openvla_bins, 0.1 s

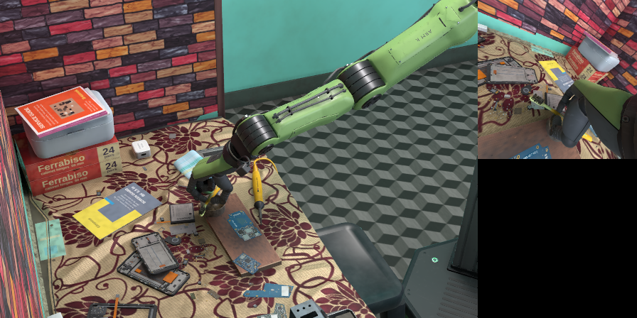R -67 100 1616, 0 83 56, -95 -18 26, 2, tips 18 34 106, 19 57 108, 7 45 63, -10 42 56. Camera 1099, -1 -80 -60

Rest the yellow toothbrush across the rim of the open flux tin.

127 131 129 127 126 126 0 128 128 128 128 128 128 128 128 128 128 128 128
